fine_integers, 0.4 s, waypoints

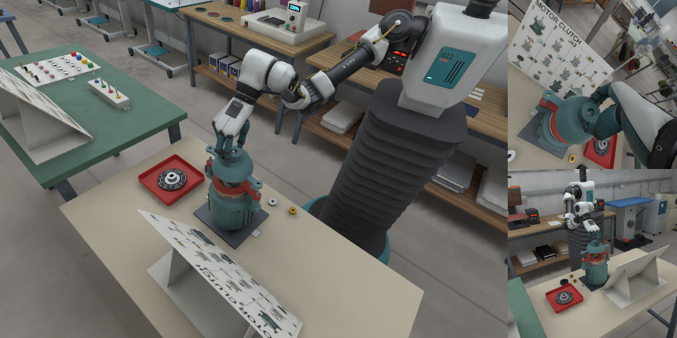R 563 -436 299, 0 0 -100, 99 -14 0, 33, tips 15 23 124, 24 72 125, 6 71 124, -10 43 56, -22 42 51. Base. Camera 1012 -171 770, -64 -28 -71, -48 87 8
56302,-43647,29944,23660,20603,-27,3323,1484,2306,12407,2403,7202,12542,621,7056,12430,-989,4271,5592,-2180,4169,5111,0,0,0

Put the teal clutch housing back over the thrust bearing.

56322,-43708,27919,23491,20818,-27,1817,1780,5599,11214,2137,5304,12028,539,5630,11891,-1005,4263,5589,-2110,4088,5179,1,-4,-2
